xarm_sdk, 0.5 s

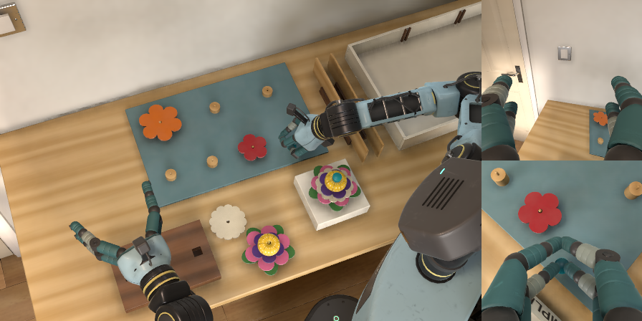R 465 -252 72, 52 6 -85, 13 -99 0, 0, tips 19 -5 130, 19 5 130, -19 10 130, -19 -10 130. L 538 245 472, 93 -37 -7, -37 -93 -1, 112, tips 19 66 131, 19 -66 131, -19 -66 131, -19 66 131. Base. Camera 150 486 1476, 24 -39 -89, -82 -56 3
right.set_servo_cartesian([465.3, -251.5, 72.1, 179.8, -31.5, 7.4])
right.set_gripper_position(0)
right.move_thumb(18.6, -5.0, 129.8)
right.move_index(18.6, 4.9, 130.3)
right.move_middle(-18.6, 10.2, 130.4)
right.move_ring(-18.6, -10.3, 130.3)
left.set_servo_cartesian([537.7, 245.2, 472.4, -172.5, -85.8, -29.1])
left.set_gripper_position(850)
left.move_thumb(18.6, 66.1, 131.0)
left.move_index(18.6, -66.2, 131.0)
left.move_middle(-18.6, -66.2, 131.0)
left.move_ring(-18.6, 66.2, 131.0)
base.move(0.0, 0.0, 0.0)

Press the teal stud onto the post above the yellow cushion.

right.set_servo_cartesian([452.3, -195.5, 131.8, 179.8, -31.4, 20.7])
right.move_thumb(18.6, 15.0, 117.8)
right.move_index(18.6, -25.1, 108.3)
right.move_middle(-18.6, -20.8, 110.4)
right.move_ring(-18.6, 20.7, 110.3)
left.set_servo_cartesian([537.7, 245.2, 472.5, -172.0, -85.9, -29.5])
base.move(0.1, -0.1, 0.0)
